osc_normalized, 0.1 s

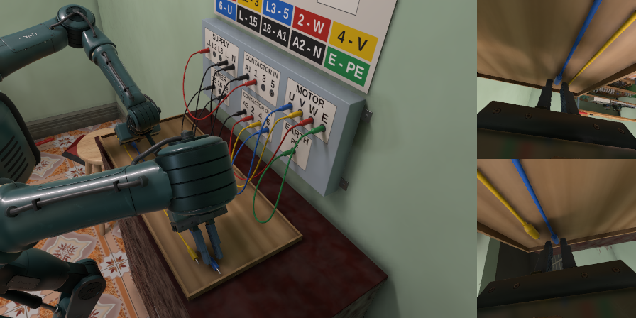R 402 -259 873, -1 -67 -74, 100 0 -1, 17. L 403 219 874, 0 67 -74, -100 0 0, 17. Base. Camera 190 -631 1465, 45 64 -62, 84 -54 5

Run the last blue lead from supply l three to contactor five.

[0.001, 0.001, -0.013, 0.000, 0.000, 0.000, 0.69, 0.001, 0.000, -0.012, 0.000, 0.000, 0.000, 0.69, 0.000, 0.000, 0.000]
